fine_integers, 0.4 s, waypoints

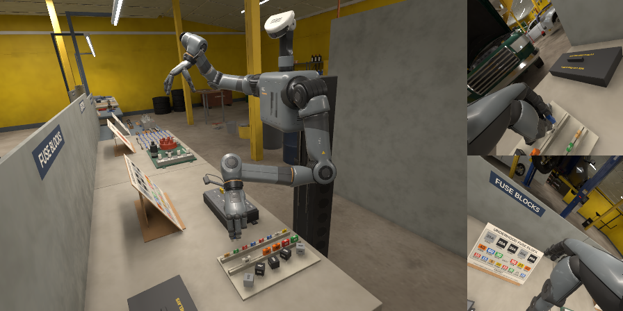R 505 -160 547, 0 0 -100, 100 0 0, 96, tips 17 -13 122, 29 106 123, 6 107 125, -18 107 121. L 436 392 129, 1 5 -100, -14 -99 -5, 2, tips 16 -37 122, 24 -56 125, 6 -56 124, -13 -41 59. Base. Camera 586 1027 626, -24 -91 -33, -96 28 -6
50470,-16010,54732,-22203,-22215,19,9600,1683,-1269,12194,2906,10595,12350,560,10699,12462,-1797,10678,12108,43556,39159,12920,-30825,2171,-164,178,1605,-3746,12243,2426,-5564,12454,560,-5582,12423,-1332,-4081,5922,0,0,0

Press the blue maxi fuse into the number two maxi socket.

50493,-16038,54707,-22210,-22218,3,9600,1682,-1267,12194,2905,10594,12350,560,10697,12462,-1797,10676,12109,40506,29412,13540,-29680,8850,-335,0,2491,-8130,9398,2226,-2962,11063,560,-3180,10912,-1341,-4261,5600,-1,1,2
